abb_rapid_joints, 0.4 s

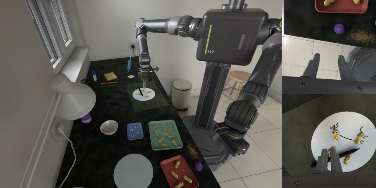R joints -48 81 127 53 -54 -80, 204 -470 44, 6 -2 -100, 92 39 4, 6. L joints 51 -9 61 0 -106 148, 639 54 103, 6 -3 -100, -76 -65 -2, 39. Torso joints 691. Camera 1056 -58 632, -73 -38 -57, -43 90 -5
T_ROB_R: MoveAbsJ [-47.6,81.3,127.3,53.3,-54.3,-79.8], vmax, fine, tool0;
T_ROB_R: g_MoveTo 6.1;
T_ROB_L: MoveAbsJ [51.1,-8.6,61.0,0.4,-106.0,147.9], vmax, fine, tool0;
T_ROB_L: g_MoveTo 38.8;
Set_torso [691.0];

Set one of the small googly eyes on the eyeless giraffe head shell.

T_ROB_R: MoveAbsJ [-51.1,77.6,126.9,41.2,-48.2,-80.7], vmax, fine, tool0;
T_ROB_R: g_MoveTo 7.3;
